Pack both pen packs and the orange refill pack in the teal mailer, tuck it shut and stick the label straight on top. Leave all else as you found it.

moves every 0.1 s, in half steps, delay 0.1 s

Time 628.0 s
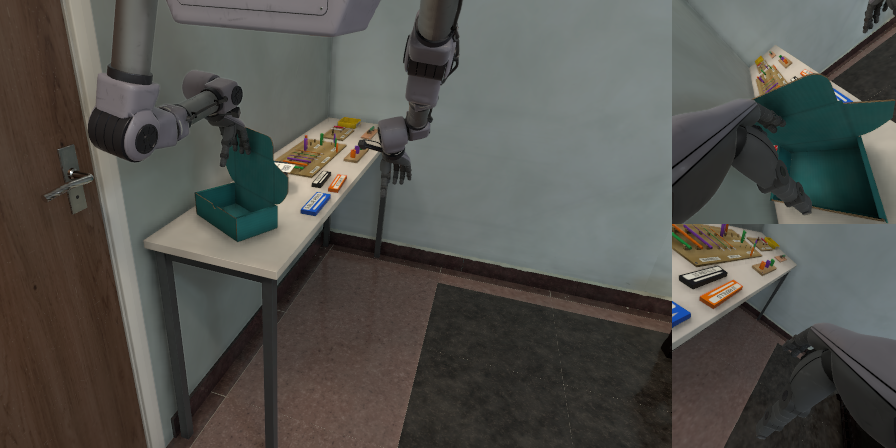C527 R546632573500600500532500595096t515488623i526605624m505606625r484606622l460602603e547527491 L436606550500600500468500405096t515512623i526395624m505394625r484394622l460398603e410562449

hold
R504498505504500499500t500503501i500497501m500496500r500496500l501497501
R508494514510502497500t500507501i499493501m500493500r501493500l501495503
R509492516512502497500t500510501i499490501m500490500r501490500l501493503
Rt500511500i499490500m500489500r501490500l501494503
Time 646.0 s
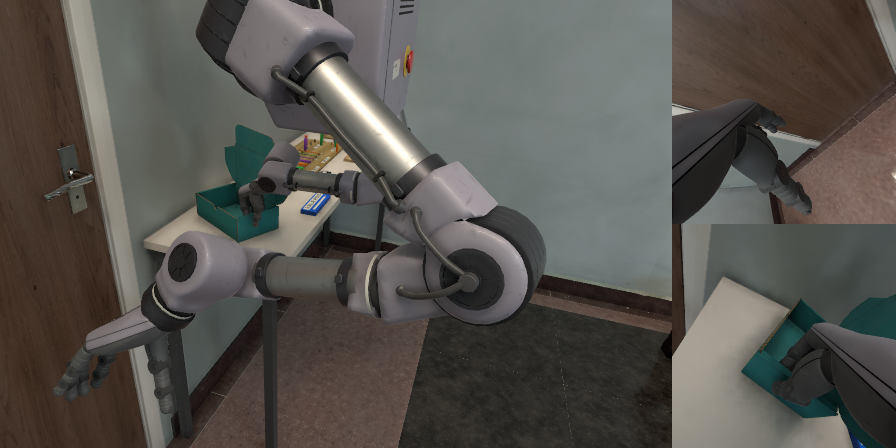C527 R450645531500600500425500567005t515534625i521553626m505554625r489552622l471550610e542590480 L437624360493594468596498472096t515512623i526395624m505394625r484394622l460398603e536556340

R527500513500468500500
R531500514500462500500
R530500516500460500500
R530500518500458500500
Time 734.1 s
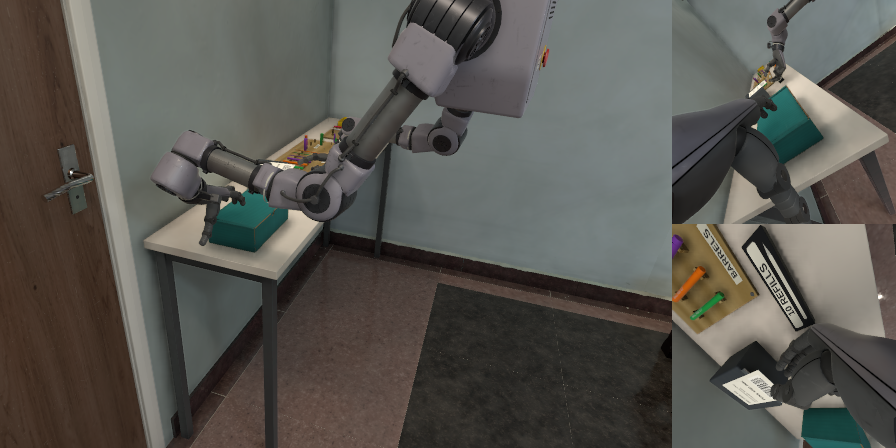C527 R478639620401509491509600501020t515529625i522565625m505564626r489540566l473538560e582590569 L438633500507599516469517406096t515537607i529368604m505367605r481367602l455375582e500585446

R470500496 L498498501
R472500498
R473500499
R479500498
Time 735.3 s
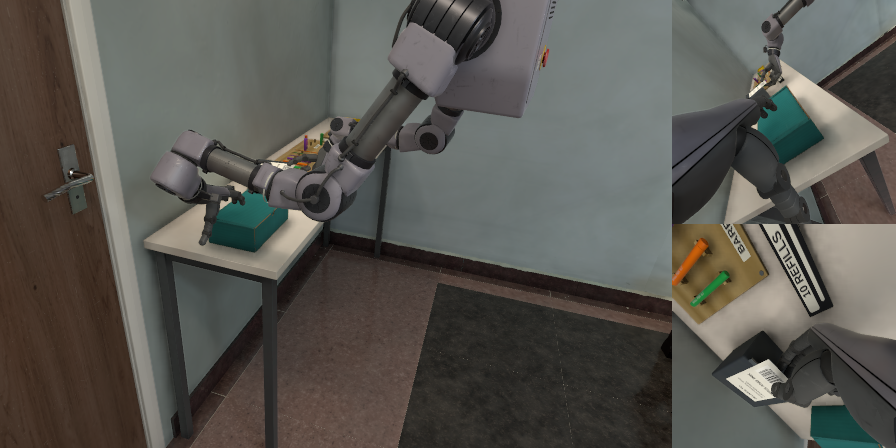C527 R470639620401509491509600501011t515534625i522561625m505559626r489540566l473538560e574589568 L437633500507599516469517406096t515537607i529368604m505367605r481367602l455375582e499585446

Rt500505500i500495500m500494499
Rt500505500i500495500m500494500
Rt500505500i500495500m500495500
Rt500505500i500495500
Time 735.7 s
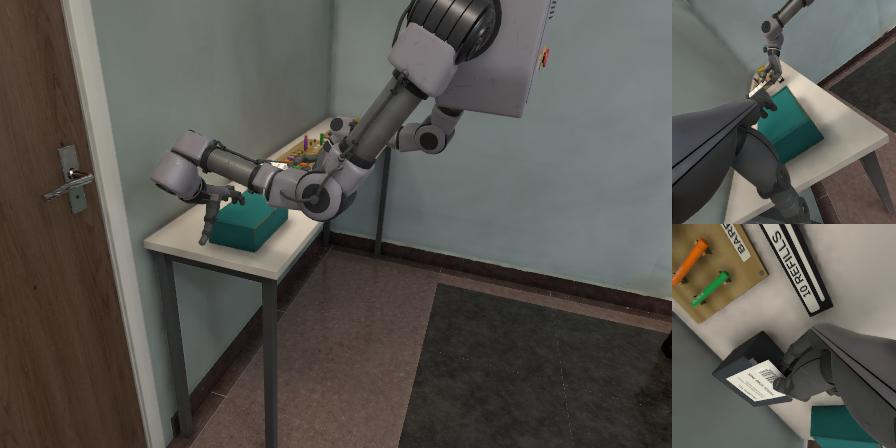C527 R470639620401509491509600501000t515539625i521555625m505553626r489540566l473538560e574589568 L437633500507599516469517406096t515537607i529368604m505367605r481367602l455375582e499585446

Rt500503499i500497500m500499499
Rt501507497i500499499m500497498r500500499l500500499
Rt501511496i500497498m500494497r500500497l500500497
Rt501512496i500496498m500493497
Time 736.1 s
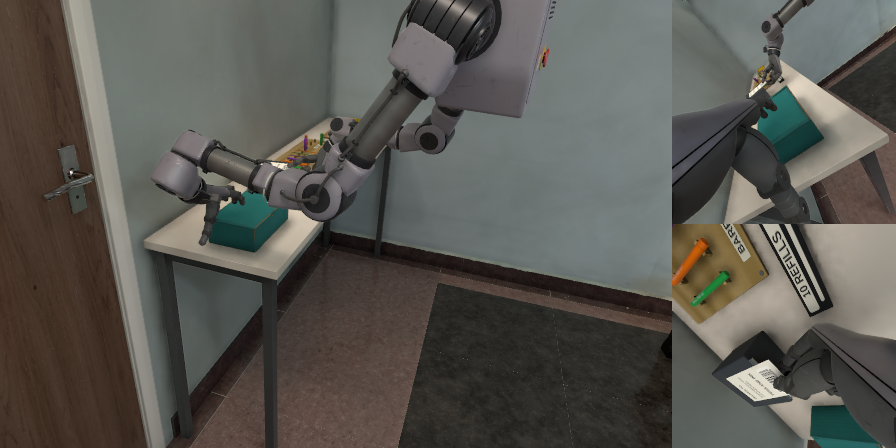C527 R470639619401509491509600501000t515541624i521553625m505553625r489540565l473538559e574589568 L437633500507599516469517406096t515537607i529368604m505367605r481367602l455375582e499585446

Rr500500497l500500497
Rr500500497l500500498
Rl500500498
Rr500500497l500500498
Rl500500498
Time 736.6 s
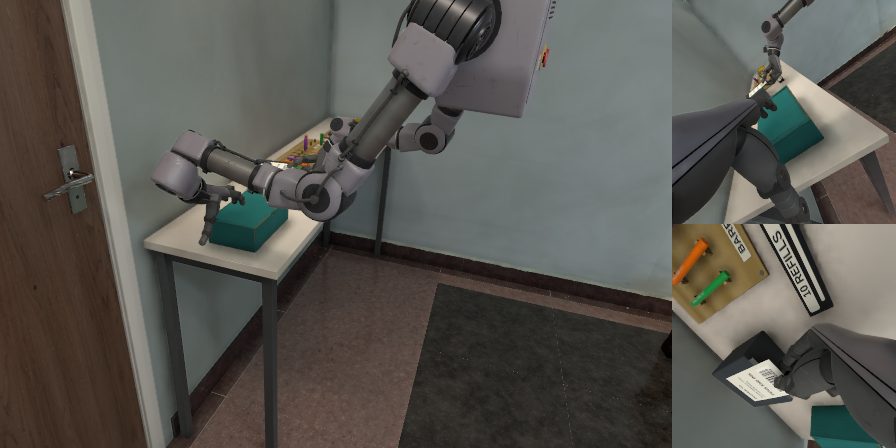C527 R470639620401509491509600501000t515541624i521553625m505552626r489540560l473538555e574589568 L437633500507599516469517406096t515537607i529368604m505367605r481367602l455375582e499585446

R502498499r500501497l500501498
R507490502
R515478502
R523462502i500495498r500501498l500501498
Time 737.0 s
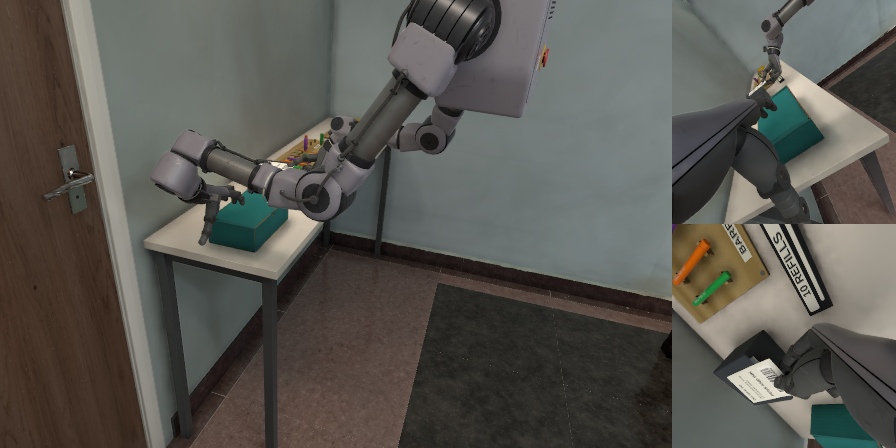C527 R471636620401509491509600501000t515542624i521554625m505552625r488541558l473539553e576589568 L437633500507599516469517406096t515537607i529368604m505367605r481367602l455375582e499585446

R525450499500498500500
R513448482500486500500
R500456463501472498500
R487472446501464498500
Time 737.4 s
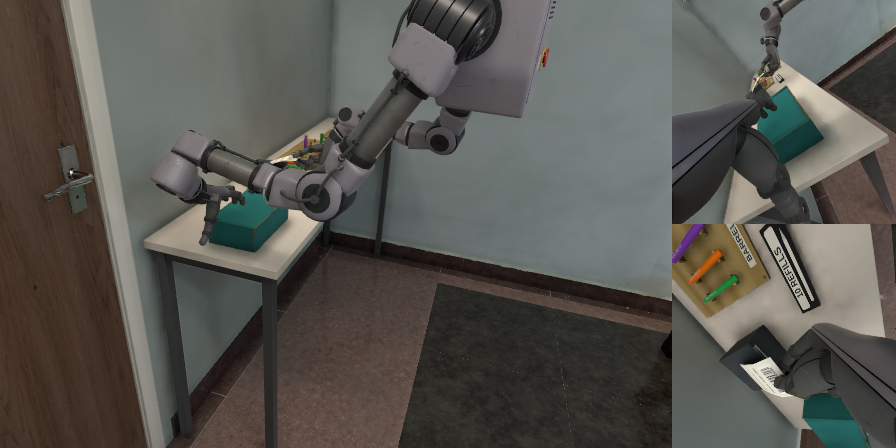C527 R474627616402510482510599502000t515542624i521553625m505552625r488542556l472539551e582589570 L438633500507599516469517406096t515537607i529368604m505367605r481367602l455375582e499585446

R479486441503462497500
R475494441503460497500
R473496443503460497500
R475496443501462496500
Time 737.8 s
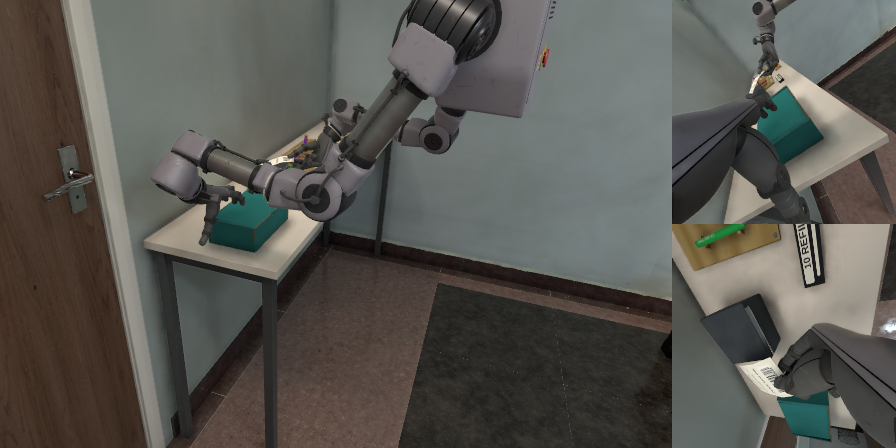C527 R470625603411513457511599507000t515542624i521553625m505552625r488542556l472539551e575588569 L437633500507599516469517406096t515537607i529368604m505367605r481367602l455375582e499585446

R475494441501462496500
R475494441503462495500
R473494441503460495500
R473496441503460495500
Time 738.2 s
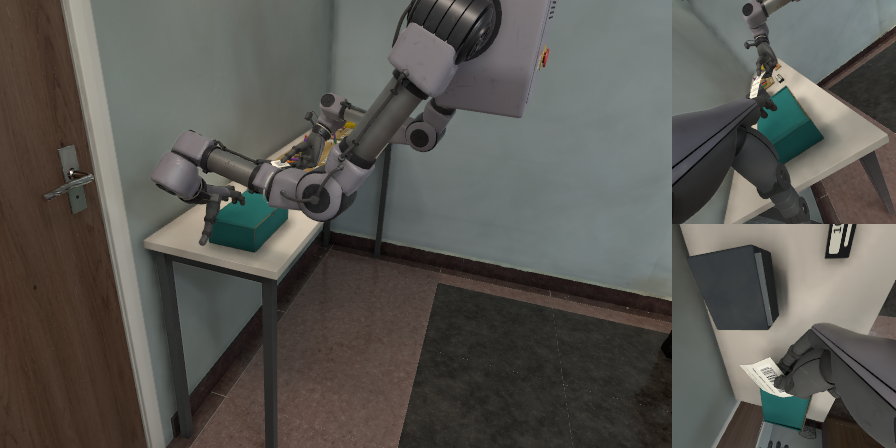C527 R465624590426516435512599512000t515542624i521553625m505552625r488542556l472539551e564587567 L437633500507599516469517406096t515537607i529368604m505367605r481367602l455375582e500585446

R473496443503462497500
R472496439503462495500
R472494439501462496500
R472494439501462496500
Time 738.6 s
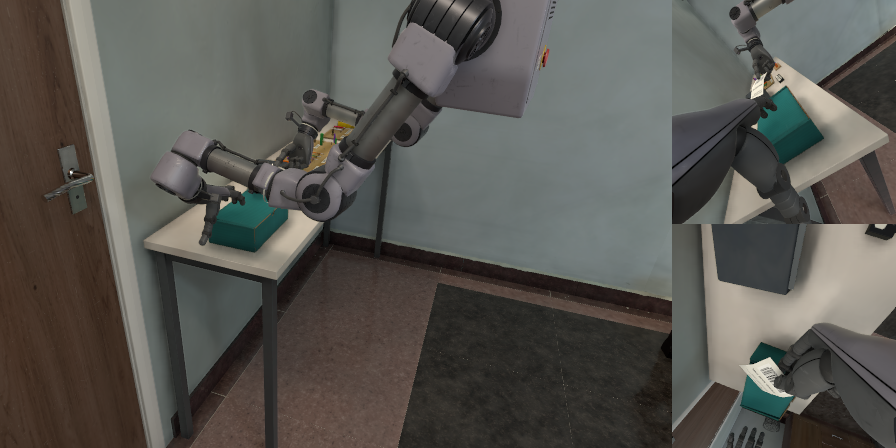C527 R461623577447519418510598516000t515542624i521553625m505552625r488542556l472539551e551582563 L437633500507599516469517406096t515537607i529368604m505367605r481367602l455375582e500585446

R472494439503462495500
R472496439503462495500
R472496439503462497500
R472496437503462497500
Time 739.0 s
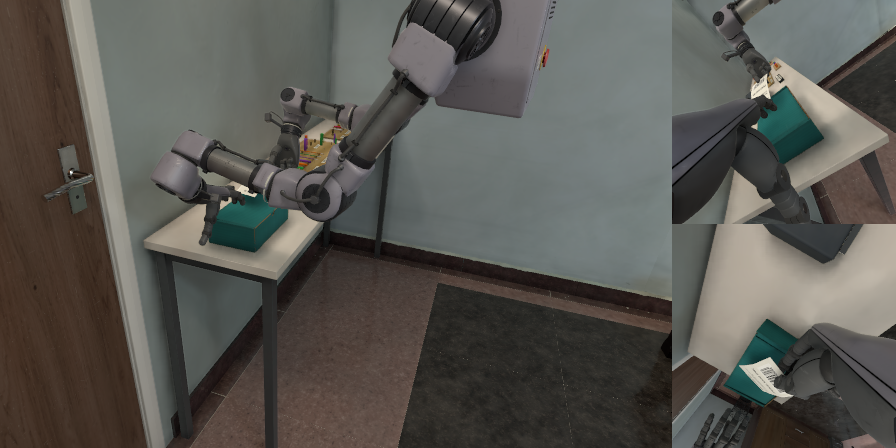C527 R456622564471521407508598520000t515542624i521553625m505552625r488542556l472539551e537574559 L437633500507599516469517406096t515537607i529368604m505367605r481367602l455375582e500585446

R472496439503462497500
R477494448503468495500
R483496463503478497500
R492498479501488498500
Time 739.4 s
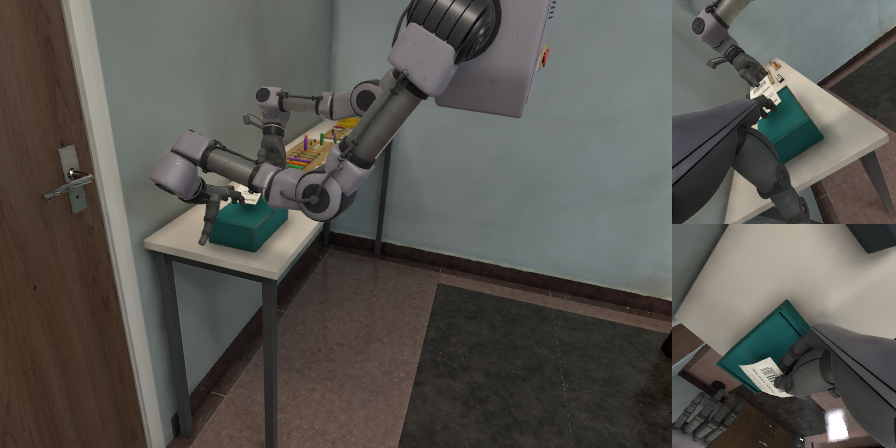C527 R452621553493523403505597523000t515542624i521553625m505552625r488542556l472539551e525562556 L437633500507599516469517406096t515537607i529368604m505367605r481367602l455375582e500585446

hold
R500500500
hold
R499502498502500499500 L500502500
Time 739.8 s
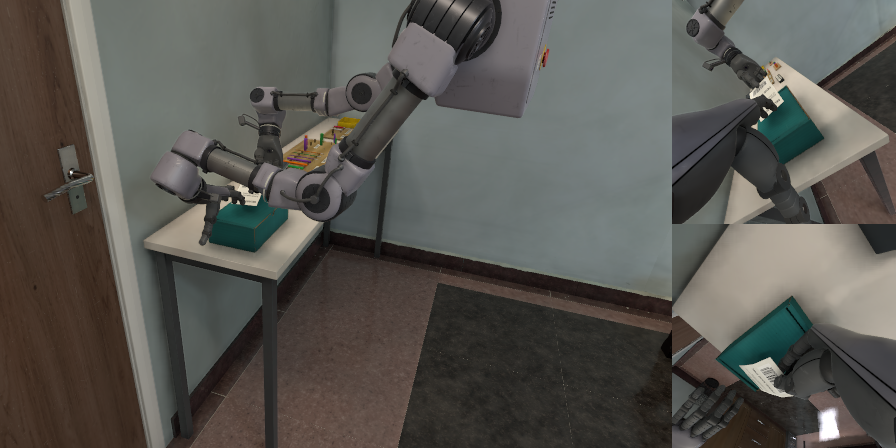C527 R452622553495524403506597523000t515542624i521553625m505552625r488542556l472539551e523560557 L437633500507599516469517406096t515537607i529368604m505367605r481367602l455375582e499585446

R499510498510502497500 L502508506
R501520496519502495500 L505514511
R500530494523502493500 L508518512
R498532494523502493500 L508518514
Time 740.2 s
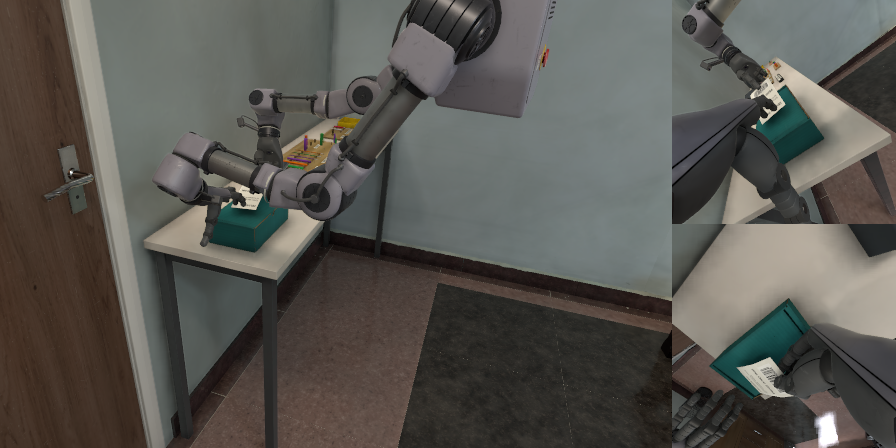C527 R452626552495534406509594533000t515542624i521553625m505552625r488542556l472539551e523562553 L438636501507599516469517406096t515537607i529368604m505367605r481367602l455375582e500585448

R499530496521502492500 L506516513
R499526498519502493500 L503512512500498500500
R499516498512500497500 L504508505
hold
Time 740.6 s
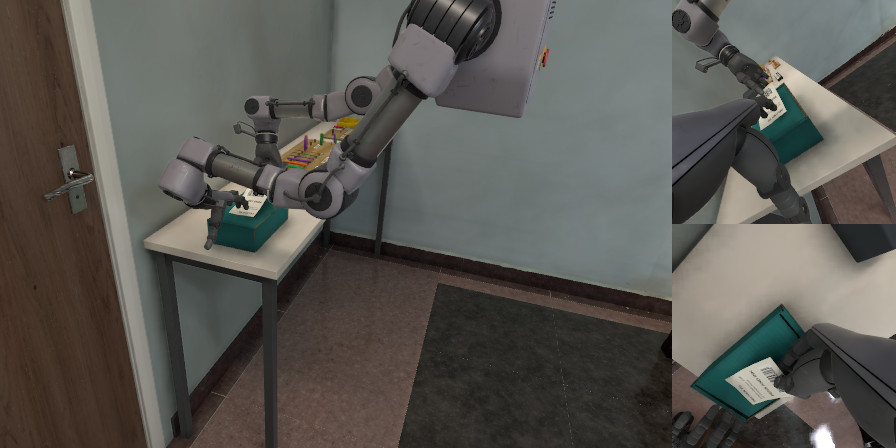C527 R452631551496545411513589544000t515542624i521553625m505552625r488542556l472539551e522561549 L439638503507599516470517406096t515537607i529368604m505367605r481367602l455375582e501585449

L500500500
hold
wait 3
L498498501
hold
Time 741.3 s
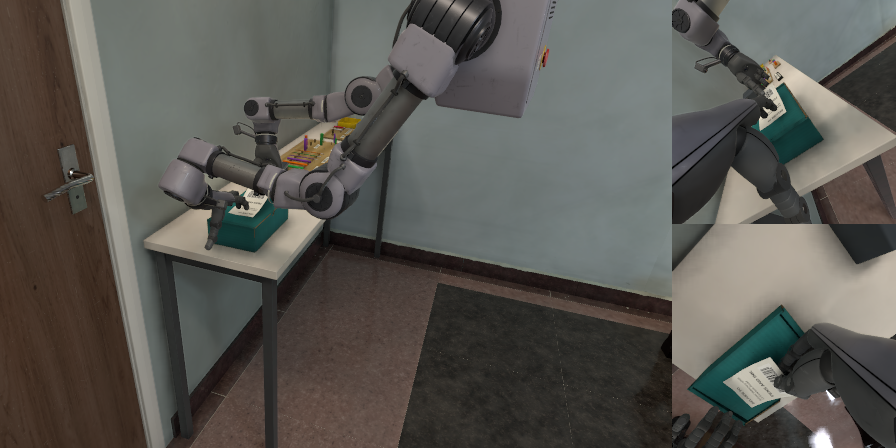C527 R452631552496546411513588545000t515542624i521553625m505552625r488542556l472539551e522561549 L439638503507599516470517406096t515537607i529368604m505367605r481367602l455375582e501585449

hold
hold
R496500499500496500500 L507510523
R493500498500494500500 L510518541500502500500
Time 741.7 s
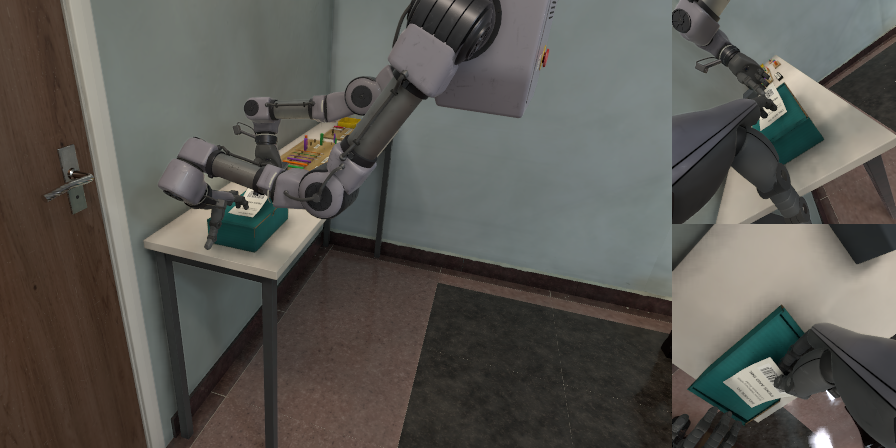C527 R452632551497545411513589545000t515542624i521553625m505552625r488542556l472539551e521560550 L439639504507599515470517406096t515537607i529368604m505367605r481367602l455375582e501585450

R492498502500494500500 L510522543
R496498501502496499500 L505522524
L504526507
L502524501
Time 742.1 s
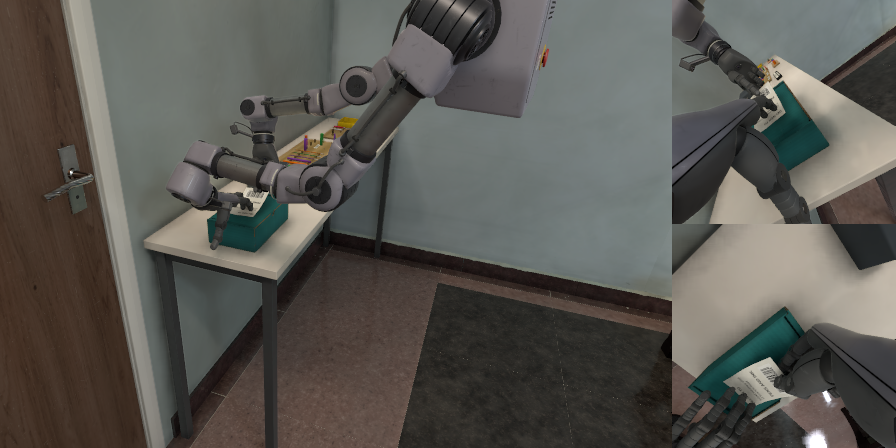C527 R451631551500546411511588546000t515542624i521553625m505552625r488542556l472539551e518556551 L441644511507599515469517406096t515537607i529368604m505366605r481367602l455375582e500584455

L499522498
L496518495
L498514494
Lm500504502
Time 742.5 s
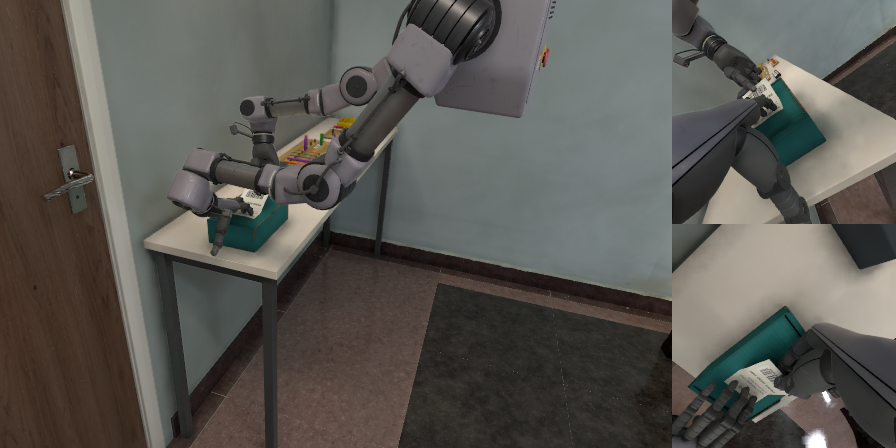C527 R451631551500546411511588546000t515541624i521553625m505552626r488542556l472539551e519556551 L441647510507598517469518407096t515537607i529367603m505363603r481366601l455375582e499583455

Li500501502m500505504
Rt502510496m500493496r500501500l500501500 Li500502502m500506504
Rt501507498i500497499m500495497 L501506496497498503500
Rt500503499i500499499m500498499 L499508496499498513500i500503502m500507504
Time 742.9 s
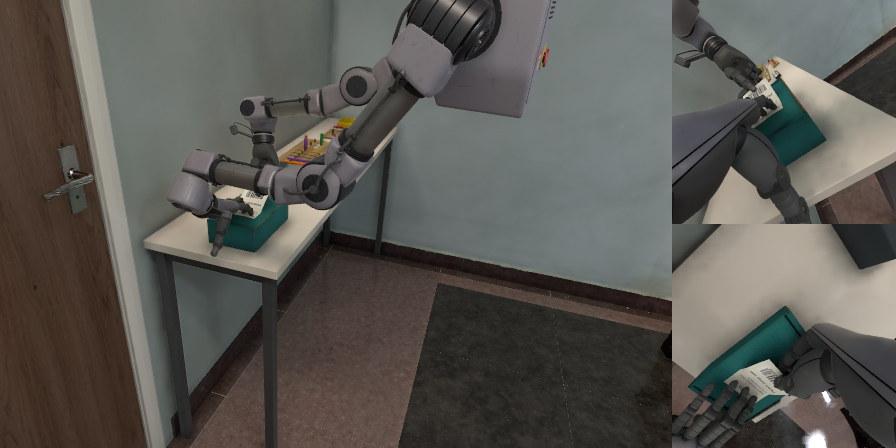C527 R451631551500546411511588546000t515541624i521553625m505552625r488543556l472540551e519556551 L440647510507598518469519407096t515537607i529367603m505364603r481366601l455375582e500583455

Rt499500500i500501500m500501500r500499500l500499500 L497510497503498526500m500507505r500501501
Rt500499500 L498510499505500532500i500503503m500508505
Ri500501500m500501500 L498510499505500532500m500508506
Rt500499500i500501500m500502500 L499510498502498522500i499505504m500508505
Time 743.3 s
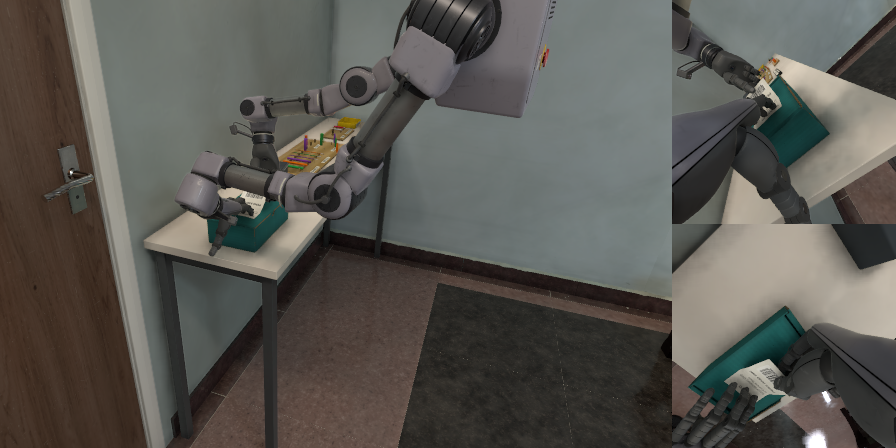C527 R451631551500546411511588546000t515540625i521554625m505553625r488542556l472539551e518556551 L439646511489596524465519408096t515537607i529365602m505365604r481367602l455375582e507588452

Rt500497500i500503500m500504500 L501510498496498507500i499506505m500508505
Rt500493500i501507500m500509500r500499503l500499502 L503510495488498489500
Rt500491500i501509501m500512500r500499505l500499505 L503510495484500473500i499507505m500507504
R501500502504500499500m500511500r500500507 L505510495482500466500i499507505m500507504
